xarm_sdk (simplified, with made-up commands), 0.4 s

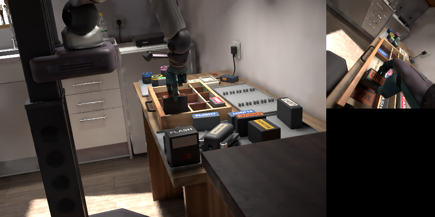R 340 -46 857, 1 1 -100, 8 100 1, 34, tips 15 22 125, 24 72 125, 7 72 125, -10 43 56, -22 42 51. Base. Camera 68 -1181 1195, 19 93 -31, 97 -23 -10
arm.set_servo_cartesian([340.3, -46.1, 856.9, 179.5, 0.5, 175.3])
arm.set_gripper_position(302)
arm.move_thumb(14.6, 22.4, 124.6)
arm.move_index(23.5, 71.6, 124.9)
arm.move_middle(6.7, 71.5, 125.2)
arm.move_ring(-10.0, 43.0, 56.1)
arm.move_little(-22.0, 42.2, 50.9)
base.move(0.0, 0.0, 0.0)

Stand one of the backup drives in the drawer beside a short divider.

arm.set_servo_cartesian([339.7, -45.1, 833.1, 179.6, 0.5, 175.3])
arm.set_gripper_position(182)
arm.move_thumb(14.6, 23.9, 124.1)
arm.move_index(23.6, 71.1, 124.9)
arm.move_middle(6.7, 71.0, 124.7)
arm.move_ring(-10.1, 42.8, 56.0)
arm.move_little(-21.5, 41.8, 51.2)
base.move(0.0, 0.1, 0.0)
